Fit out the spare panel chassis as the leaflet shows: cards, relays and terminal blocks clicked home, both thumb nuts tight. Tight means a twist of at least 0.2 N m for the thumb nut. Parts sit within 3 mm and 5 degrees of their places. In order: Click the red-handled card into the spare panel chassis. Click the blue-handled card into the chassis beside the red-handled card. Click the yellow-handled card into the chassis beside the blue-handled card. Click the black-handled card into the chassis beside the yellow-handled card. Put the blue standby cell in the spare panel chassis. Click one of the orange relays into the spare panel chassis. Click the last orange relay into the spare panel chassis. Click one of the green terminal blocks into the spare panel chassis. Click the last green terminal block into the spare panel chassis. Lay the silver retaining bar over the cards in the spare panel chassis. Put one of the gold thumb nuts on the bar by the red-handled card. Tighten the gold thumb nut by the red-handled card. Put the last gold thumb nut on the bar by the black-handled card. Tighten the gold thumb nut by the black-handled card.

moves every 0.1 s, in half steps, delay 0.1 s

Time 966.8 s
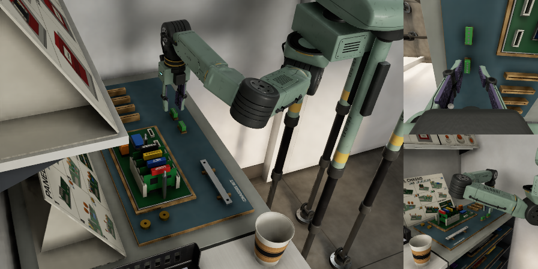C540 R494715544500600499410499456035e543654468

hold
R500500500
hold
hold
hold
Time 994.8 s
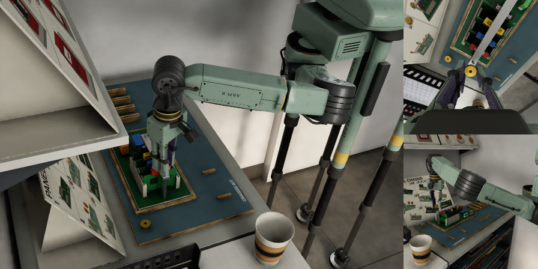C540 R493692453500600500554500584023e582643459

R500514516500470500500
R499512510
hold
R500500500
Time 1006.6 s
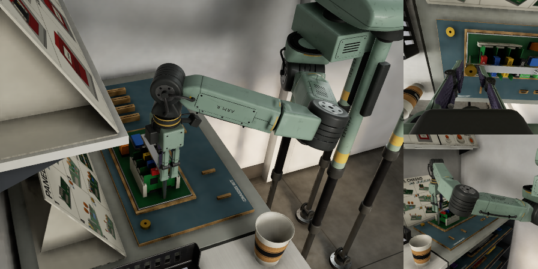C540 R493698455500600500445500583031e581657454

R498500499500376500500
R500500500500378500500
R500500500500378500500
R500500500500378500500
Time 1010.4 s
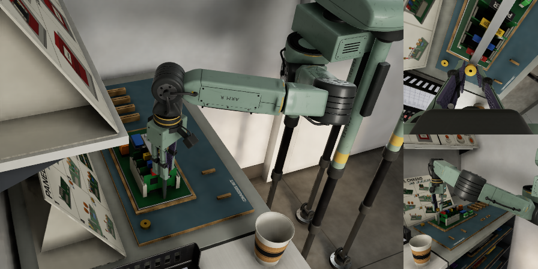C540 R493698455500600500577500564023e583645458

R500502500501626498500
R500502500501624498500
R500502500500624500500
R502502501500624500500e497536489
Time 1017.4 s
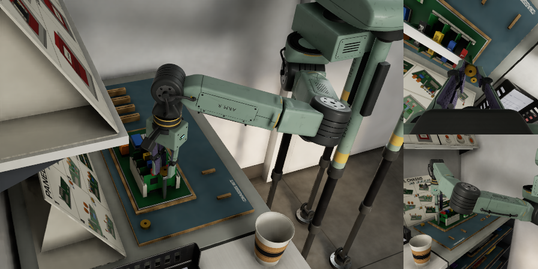C540 R493698455500600500579500438023e581655455

R501502498500626500500
R501502498500624500500e499492502
R501502498500624500500
R501502498500626500500
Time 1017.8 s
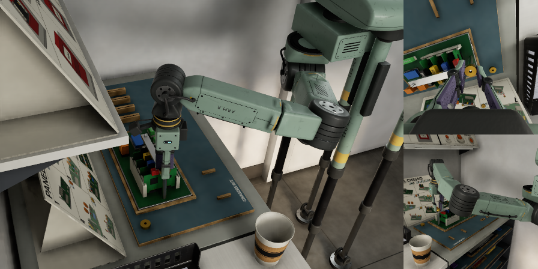C540 R493699455500600500502500400023e581656455

R501502498500624500500e496504499
R501502498500622500500e501490502
R501502498500622500500
R501502498498622499500e501508498
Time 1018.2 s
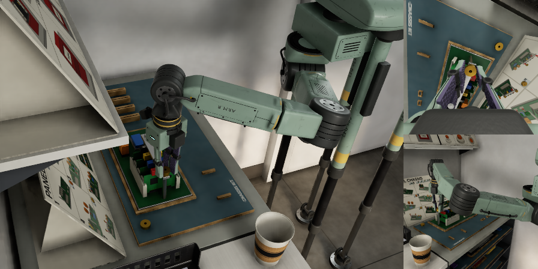C540 R493699455500600500422500437023e581655455

R501502498498624499500e501490502
R501502498500624500500
R501502498500620500500
R501502498500622500500e502498501
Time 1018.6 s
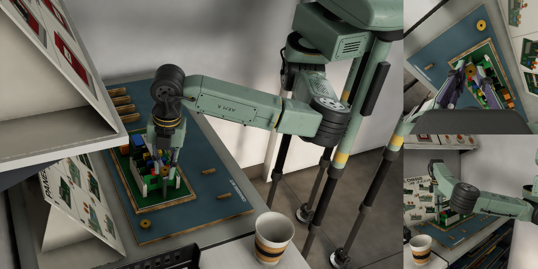C540 R493699455500600500402500521023e581655455

R501502498500624500500e503488503
R501502498500624500500
R501502498500616500514
R501502498499574502508
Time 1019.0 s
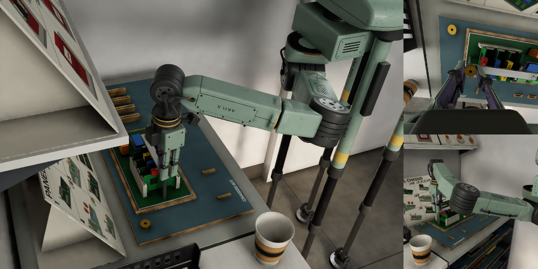C540 R493699455501600501465500594023e581657454

hold
R499498502500504500500
R499498502500492500500
R500500500500450500500
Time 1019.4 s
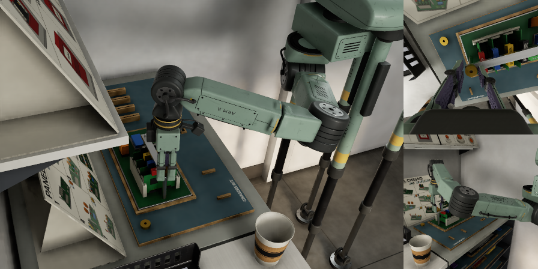C540 R493699455500600500487500599031e581658454

R500500500500406500500
R500500500500384500500
R500500500500380500500
R498500499500378500500
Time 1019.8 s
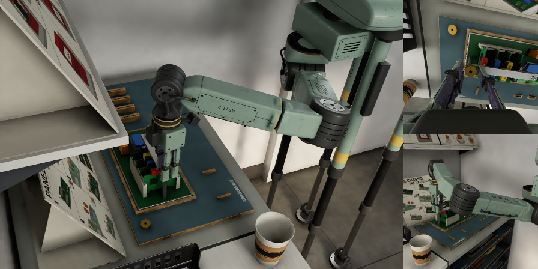C540 R493699455500600500437500577031e582655455

R500500500500378500500
R501500498500376500500e503466511
R500500500500378500500
R500500500500378500500
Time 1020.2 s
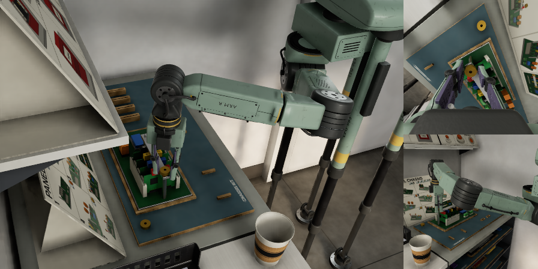C540 R493699455500600500400500499031e582649457

R500500500500378500500e501492502
R501500498500380500500
R501500498500378500500e502498501
R500498500500380500500e502506499
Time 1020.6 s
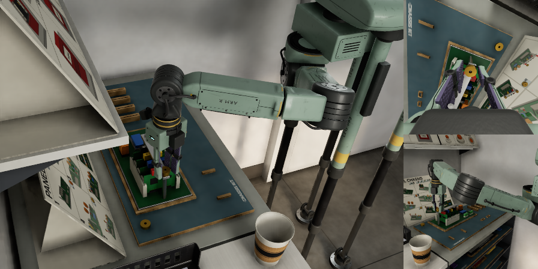C540 R493699455500600500438500422031e582645458

R500500500500380500500
R500502500500378500500e501506498
R502500501500378500500
R502500501500380500500e502500499
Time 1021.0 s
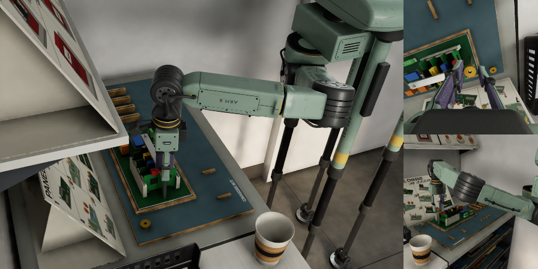C540 R493699455500600500521500402031e583645458

R500498500498378499500e501502498
R500500500500378500500
R500502500500386500469e501508498
R500500500500428500500
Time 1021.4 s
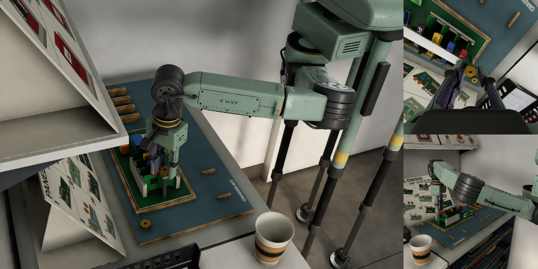C540 R493699455500600500589500454031e583645458

R500500500500474500500
hold
hold
hold
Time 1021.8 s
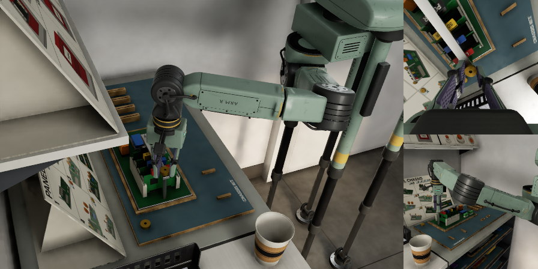C540 R493699455500600500599500484023e583646458

hold
hold
R500498500500546500500
R500498500500594500500
R500498500500614500500
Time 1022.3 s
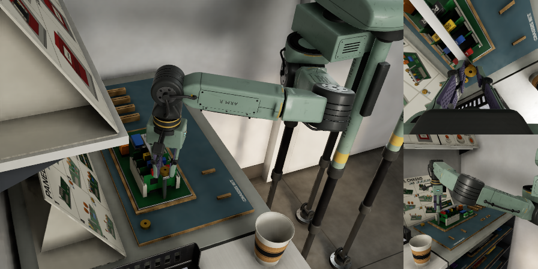C540 R493699455500600500593500463023e583648457

R501498498500616500500
R501498498500616500500
R501498498500616500500
R501498498500616500500
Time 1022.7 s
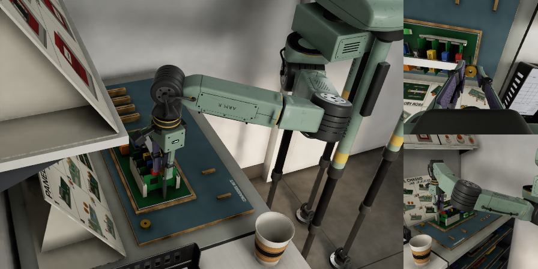C540 R493699455500600500533500406023e582654455

R501498498500616500500e497510497
R501498498500616500500e500498500
R501498498500616500500
R501498498500618500500
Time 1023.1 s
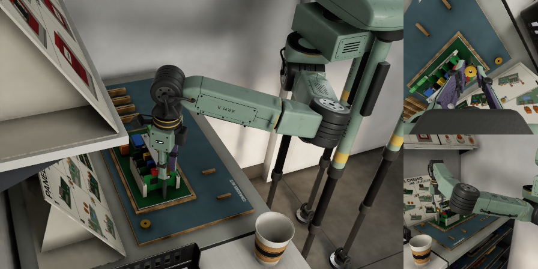C540 R493699455500600500462500408023e581655455

R501498498500618500500e501492502
R501500498500616500500
R501500498498614499500
R501498498498602499500e496506499
